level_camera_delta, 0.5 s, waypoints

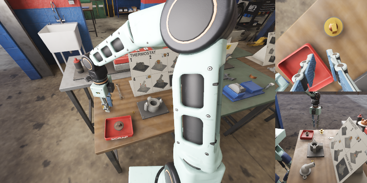R -159 490 375, 1 100 -1, 17 0 98, 28. Base. Camera 1459, 0 71 71, 100 0 0

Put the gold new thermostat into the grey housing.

R461494554501512500500 B500500500
